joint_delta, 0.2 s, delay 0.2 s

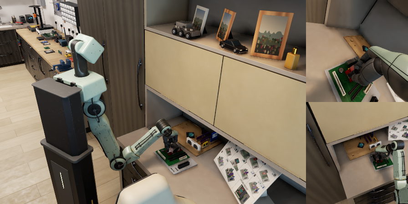R joints 41 9 123 26 -102 -33, 489 -222 88, 0 0 -100, 100 7 0, 7, tips 17 37 149, 23 72 150, 8 54 84, -13 51 75. Torso joints 552. Base. Camera -702 -895 1148, 73 49 -47, 56 -83 1

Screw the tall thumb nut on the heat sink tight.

R499499501499499501507t499495500i499505500m500500499r500500500 B500500500
